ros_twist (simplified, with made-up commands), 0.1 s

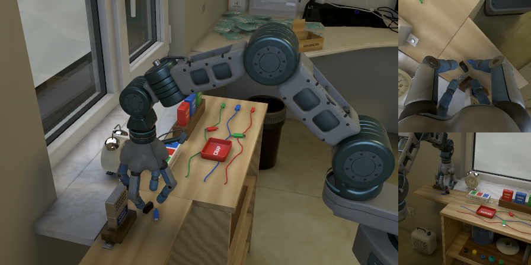R 493 -438 53, -1 0 -100, 74 68 0, 50, tips 0 -34 157, 34 0 157, 0 34 158, -35 0 157. Camera 767 321 694, -41 -76 -50, -88 47 1

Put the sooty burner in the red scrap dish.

twist: {linear: {x: -0.017, y: 0.023, z: -0.062}, angular: {x: 0.00, y: 0.00, z: 0.00}}
gripper: {position: 0.050}
thumb: {thumb_x: 0.000, thumb_y: 0.000, thumb_z: 0.000}
index: {index_x: 0.000, index_y: 0.000, index_z: 0.000}
middle: {middle_x: 0.000, middle_y: 0.000, middle_z: 0.000}
ring: {ring_x: 0.000, ring_y: 0.000, ring_z: 0.000}
